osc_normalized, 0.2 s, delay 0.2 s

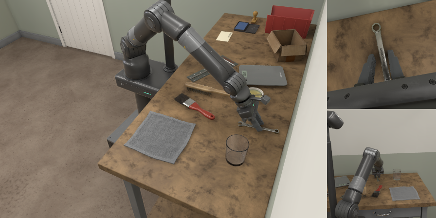R 209 769 16, -10 54 -84, 98 19 0, 28. Camera 1036 916 830, -59 -45 -67, -55 83 -8

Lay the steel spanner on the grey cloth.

[0.000, 0.000, 0.000, 0.000, 0.000, 0.000, 0.99]
